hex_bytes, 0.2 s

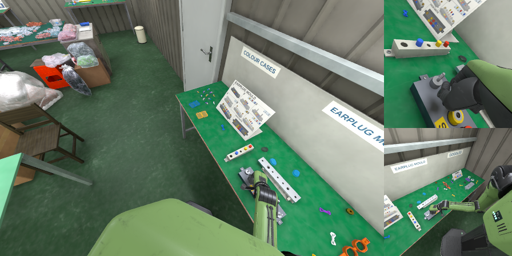R 344 770 183, 3 100 4, 51 -5 86, 0, tips 35 65 102, 20 42 64, 5 40 64, -10 38 59. Base. Camera 832, 0 81 59, 100 0 0

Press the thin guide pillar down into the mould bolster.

80684A788800800800FFF800800800800800800800800800800800800800800800
